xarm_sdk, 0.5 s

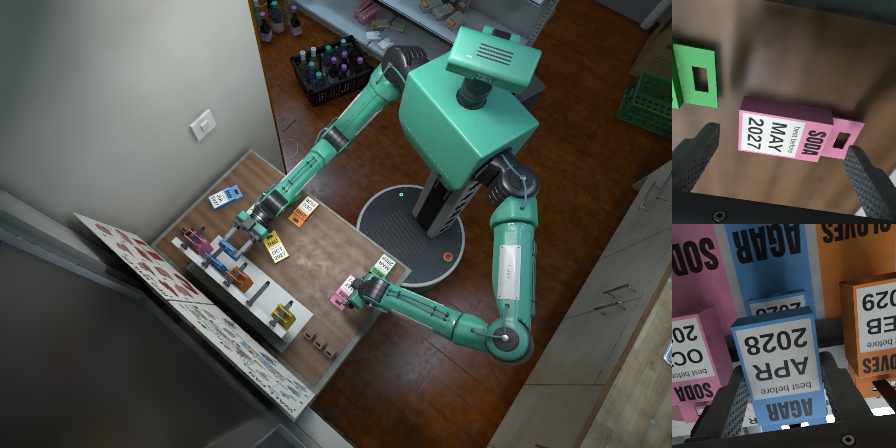R 807 -110 176, 95 32 0, -32 95 0, 55. L 521 200 68, 11 -32 -94, 95 32 0, 102. Base. Camera 745 407 1441, -20 -30 -93, -85 53 1
right.set_servo_cartesian([807.5, -110.1, 176.2, -131.1, 89.8, -112.3])
right.set_gripper_position(426)
left.set_servo_cartesian([521.2, 200.1, 68.0, -179.9, 19.9, 108.5])
left.set_gripper_position(788)
base.move(0.0, 0.0, 0.0)

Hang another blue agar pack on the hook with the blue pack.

right.set_servo_cartesian([839.7, -98.4, 170.4, -76.5, 89.6, -57.3])
right.set_gripper_position(408)
left.set_servo_cartesian([522.1, 201.2, 38.3, -179.9, 20.0, 108.5])
